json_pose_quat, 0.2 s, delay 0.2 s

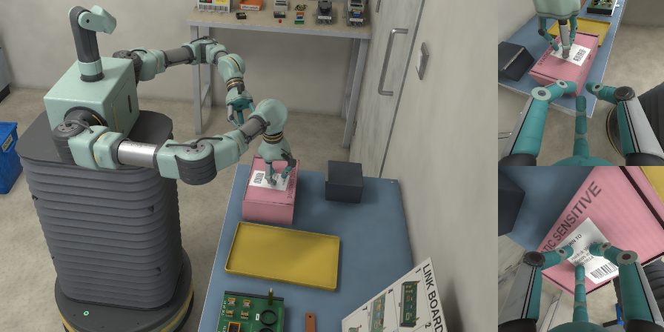R 587 -52 93, 11 9 -99, -98 -17 -13, 33, tips 0 -22 147, 22 10 146, -24 11 148. L 472 91 149, 32 -78 -55, -75 -56 36, 18, tips 0 17 146, 14 -8 147, -15 -9 146. Base. Camera 625 -1232 1055, -8 78 -62, 99 12 3
{"right": {"position": [0.587, -0.052, 0.093], "rotation": [0.069, -0.764, 0.641, -0.015], "gripper": 0.033, "thumb": [0.000, -0.022, 0.147], "index": [0.022, 0.010, 0.146], "middle": [-0.024, 0.011, 0.148]}, "left": {"position": [0.472, 0.091, 0.149], "rotation": [0.346, 0.820, -0.317, 0.328], "gripper": 0.018, "thumb": [0.000, 0.017, 0.146], "index": [0.014, -0.008, 0.147], "middle": [-0.015, -0.009, 0.146]}, "base": [0.000, 0.000, 0.000]}

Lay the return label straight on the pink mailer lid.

{"right": {"position": [0.587, -0.051, 0.092], "rotation": [0.069, -0.787, 0.613, -0.012], "gripper": 0.030, "index": [0.019, 0.010, 0.146], "middle": [-0.020, 0.015, 0.148]}, "left": {"gripper": 0.019, "thumb": [0.000, 0.018, 0.146], "index": [0.014, -0.009, 0.147], "middle": [-0.014, -0.008, 0.146]}}
